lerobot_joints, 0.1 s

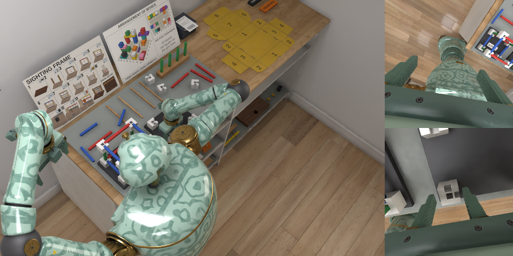R joints 75 109 -102 140 90 -76 70, 206 -422 79, 0 0 -100, -25 -97 0, 49. L joints 153 27 -97 88 -94 143 -169, 325 123 556, 0 0 -100, 0 -100 0, 110. Torso joints 377. Base. Camera -213 461 1612, 19 -53 -83, -89 -45 9
{"right_j1.pos": 75.1, "right_j2.pos": 109.4, "right_j3.pos": -102.4, "right_j4.pos": 140.0, "right_j5.pos": 90.5, "right_j6.pos": -76.5, "right_j7.pos": 70.4, "right_grip.pos": 45, "left_j1.pos": 153.1, "left_j2.pos": 27.2, "left_j3.pos": -96.7, "left_j4.pos": 87.8, "left_j5.pos": -94.0, "left_j6.pos": 143.4, "left_j7.pos": -168.8, "left_grip.pos": 100, "t1.pos": 377.1, "forward.pos": 0.0, "left.pos": 0.0, "turn_left.pos": 0.0}

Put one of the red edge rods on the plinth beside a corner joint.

{"right_j1.pos": 76.8, "right_j2.pos": 107.0, "right_j3.pos": -95.8, "right_j4.pos": 137.6, "right_j5.pos": 99.8, "right_j6.pos": -83.2, "right_j7.pos": 63.0, "right_grip.pos": 41, "left_j1.pos": 153.0, "left_j2.pos": 27.1, "left_j3.pos": -96.7, "left_j4.pos": 87.8, "left_j5.pos": -94.0, "left_j6.pos": 143.3, "left_j7.pos": -168.8, "left_grip.pos": 100, "t1.pos": 377.4, "forward.pos": -0.1, "left.pos": -0.1, "turn_left.pos": 0.0}
